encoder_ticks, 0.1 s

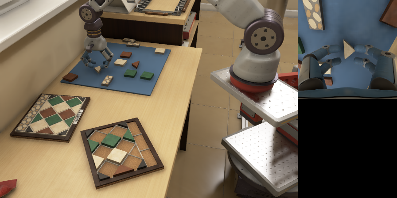R joints 46 51 83 0 46 -10, 764 -466 29, -1 0 -100, 81 -58 -1, 30, tips 18 -23 130, 18 23 130, -18 23 130, -18 -24 131. Torso joints 317. Base. Camera 1085 645 670, -37 -72 -59, -89 46 0
2567,2628,2995,2044,2573,1938,30,18,-23,130,18,23,130,-18,23,130,-18,-24,131,317,0,0,2048

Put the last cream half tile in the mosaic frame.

2567,2638,2994,2044,2563,1938,24,18,-21,130,18,21,130,-18,21,130,-18,-21,130,317,0,0,2048
